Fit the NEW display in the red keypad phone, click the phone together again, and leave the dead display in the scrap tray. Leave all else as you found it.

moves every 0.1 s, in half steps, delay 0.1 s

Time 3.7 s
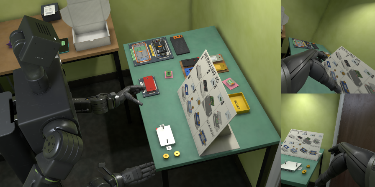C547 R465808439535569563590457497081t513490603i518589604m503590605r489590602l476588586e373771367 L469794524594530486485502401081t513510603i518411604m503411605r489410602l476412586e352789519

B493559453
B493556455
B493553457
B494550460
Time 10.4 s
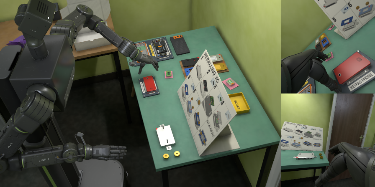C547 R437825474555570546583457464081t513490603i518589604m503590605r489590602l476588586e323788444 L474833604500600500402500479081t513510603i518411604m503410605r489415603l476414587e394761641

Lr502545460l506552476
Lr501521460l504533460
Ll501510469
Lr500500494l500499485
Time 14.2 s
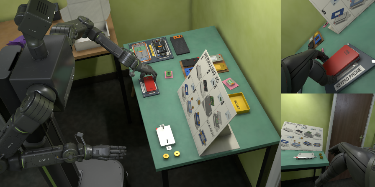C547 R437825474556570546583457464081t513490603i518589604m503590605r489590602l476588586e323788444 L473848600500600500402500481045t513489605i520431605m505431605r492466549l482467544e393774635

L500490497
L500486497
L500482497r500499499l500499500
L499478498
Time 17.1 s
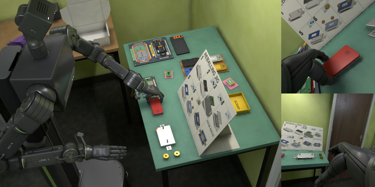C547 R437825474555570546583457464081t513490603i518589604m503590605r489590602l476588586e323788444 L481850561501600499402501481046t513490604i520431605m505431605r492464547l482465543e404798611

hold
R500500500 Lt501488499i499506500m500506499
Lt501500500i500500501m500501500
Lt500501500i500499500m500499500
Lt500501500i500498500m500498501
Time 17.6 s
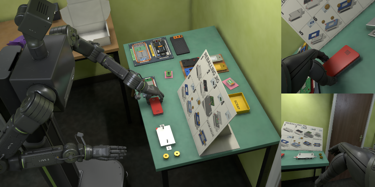C547 R437825474556569546583457464081t513490603i518589604m503590605r489590602l476588586e323788444 L481850561501600499402501481049t514493605i520431606m505431605r492464547l482465543e404798611

L500500500t500501499i500497499m500497500
Lt500501500i500497500m500496501
L500500500t499508500i500493500m500490500r500500501l500501502
Lt499506500i500495500m500489500r500502505
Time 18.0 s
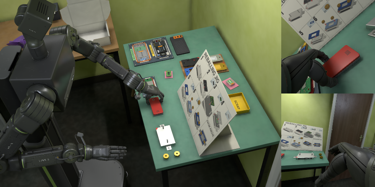C547 R437825474556569546583457464081t513490603i518589604m503590605r489590602l476588586e323788444 L480850561501600499402501481054t513495604i520427605m505429605r492464547l482465543e404798611

L500496500t499503500m500489500l501502505
L500488500t500499500m500493500r500501502l500501502
L500478500m500497500r500500502l500500501
L498466504t500503500i500496500r500501502l500500501
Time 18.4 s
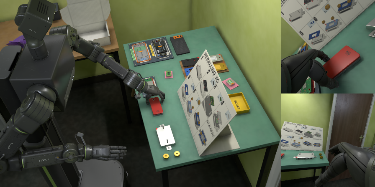C547 R437825474555570546583457464081t513490603i518589604m503590605r489590602l476588586e323788444 L481849561501600499402500481066t513499604i520423605m505417605r492466552l482467547e404798612

L493448518493500498500t500509500i500491500m500495500
L490432540486500498500t500511499i500489499m500493500r500500502
L485430572478500497500l500500501e470428589
L480438601474500495500l500500501e454398608
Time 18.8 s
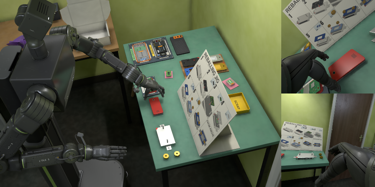C547 R437825474555569546583457464081t513490603i518589604m503590605r489590602l476588586e323788444 L480841565502600494402500480081t513509604i520412605m506411605r492467554l482467548e403795616

L474454621471500495500r500500501l500500501
L473472626472502494500l501500502
L478502610474502495500
L483528583479502496500
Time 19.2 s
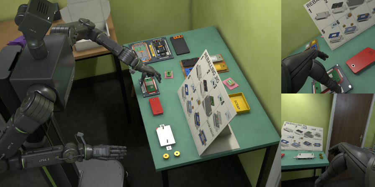C547 R437825474556569546583457464081t513490603i518589604m503590605r489590602l476588586e323788444 L476834586505597476402500481081t513510603i520411604m506410605r492467555l482467550e393772637

L491538550485500497500
L495536524
L498524507
hold
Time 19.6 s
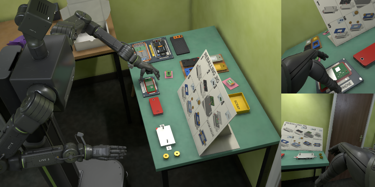C547 R437825474555570546583457464081t513490603i518589604m503590605r489590602l476588586e323788444 L475840592506595470402500481081t513510603i520411604m506410605r492467555l482467550e390768638

L499504498
hold
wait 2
Li499500500m499506500
Li496500500m498528496
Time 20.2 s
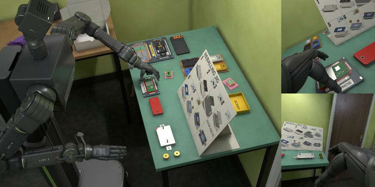C547 R437825474555570546583457464081t513490603i518589604m503590605r489590602l476588586e323788444 L474841593506595470402500481081t513510603i520411604m505410605r492467555l482467550e390769638

Li494500500m499547478
Li494500500m501542464
Lm501523467
hold
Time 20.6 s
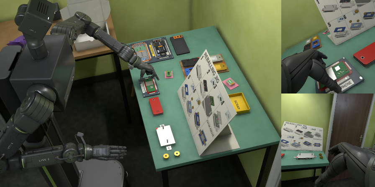C547 R437825474555570546583457464081t513490603i518589604m503590605r489590602l476588586e323788444 L474841593506595470402500481061t513510603i513411604m505462572r492467555l482467550e390770638

Lm500502493
Lm500500495
L499500498t500498501i500507502
L500508500t500493501i500513495
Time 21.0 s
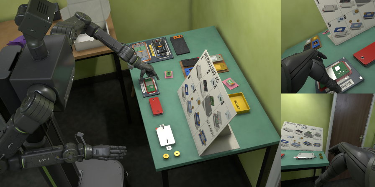C547 R437825474555570546583457464081t513490603i518589604m503590605r489590602l476588586e323788444 L474841593506595470402500481060t513510603i513411604m505463563r492467555l482467550e390770638

L498516501t500490498i500515490
L500520500t500489494i500512487
L500520500i500505493
L500520500i500503496
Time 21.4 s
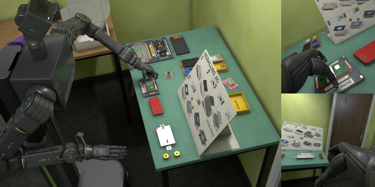C547 R437825474555570546583457464081t513490603i518589604m503590605r489590602l476588586e323788444 L474844593506595470402500481036t512495605i513431593m505463562r492467555l482467550e390772637

L499520498t501501491i500502498
L499518498t499498488
L499516498t500496495i500501500
L499514498t500497501i500504499m500500499r500499499l500500499
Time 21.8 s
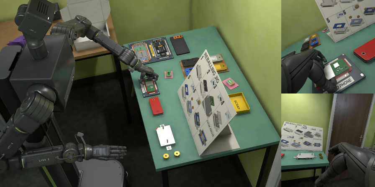C547 R437825474555570546583457464081t513490603i518589604m503590605r489590602l476588586e323788444 L474847593506595470402500481033t513493595i513433591m505463562r492467555l482467550e390773636

L499512498t500499498i500500501m501500500r500499500l500501500
L499510498t500498496i500499500
L500508500m500500501r500500501
Lt500500499
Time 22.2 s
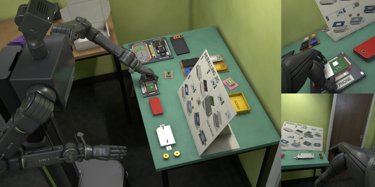C547 R437825474555570546583457464081t513490603i518589604m503590605r489590602l476588586e323788444 L474849593506595470402500481029t513490591i513433591m506463562r492466555l482468550e389775635

L500504500t500498500i500503499m500500499r500500499l500499499
L499502498t500499499i500500501m500501500r499500500l500499500
Lt500499499i500501500m500500499
Lt500499499i500498500m500500501
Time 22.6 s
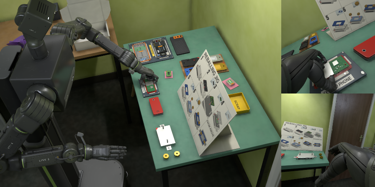C547 R437825474555570546583457464081t513490603i518589604m503590605r489590602l476588586e323788444 L474850593506595470402500481028t513489591i513434591m505463562r491466556l482467550e389776635

Lt500497500i500503500
Lt501495500i501505500
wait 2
Lt500499499m500500499l500500499
Lt499497499i500504499m500500497r501500498l500500498
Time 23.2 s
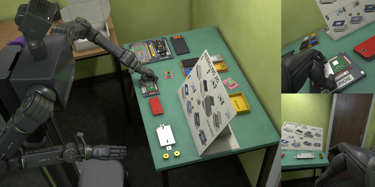C547 R437825474555570546583457464081t513490603i518589604m503590605r489590602l476588586e323788444 L474849593506595470402500481023t514486590i514437591m505463562r491466555l482467550e389776635

hold
Lt500496500i500505499m500500497r500500497l501500498
Lt500495499m500500497l501500498
Lt500496499r500500498
Lt500498499i501504499m500500497r500500498l500500498
